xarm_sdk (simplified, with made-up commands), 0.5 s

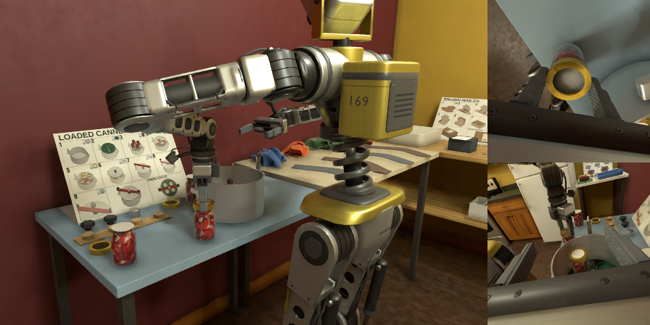R 392 -63 260, -17 98 -13, 98 18 0, 99. L 305 224 107, 0 0 -100, 76 -65 0, 59. Base. Camera -482 821 469, 70 -67 -24, -69 -73 0
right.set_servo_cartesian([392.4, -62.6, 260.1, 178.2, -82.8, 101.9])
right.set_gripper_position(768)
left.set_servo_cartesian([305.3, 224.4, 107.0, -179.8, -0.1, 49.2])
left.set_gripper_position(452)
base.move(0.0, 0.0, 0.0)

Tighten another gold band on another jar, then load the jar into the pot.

right.set_servo_cartesian([392.3, -62.3, 260.3, 178.2, -82.8, 101.9])
left.set_servo_cartesian([305.0, 224.3, 100.1, -179.7, 0.0, 42.2])
left.set_gripper_position(375)
